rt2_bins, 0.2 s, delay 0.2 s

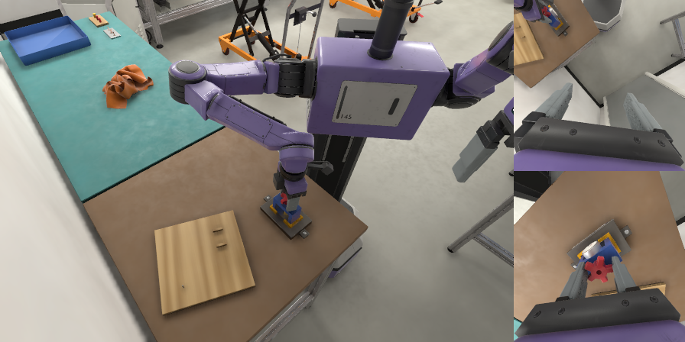R 362 -216 97, 0 0 -100, 94 35 0, 46. L 530 63 460, 0 0 -100, 0 100 0, 94. Base. Camera 825 -265 787, -63 -6 -78, -10 100 1

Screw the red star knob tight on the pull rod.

0 128 128 128 128 128 128 91 128 128 128 128 128 128 0 128 128 128
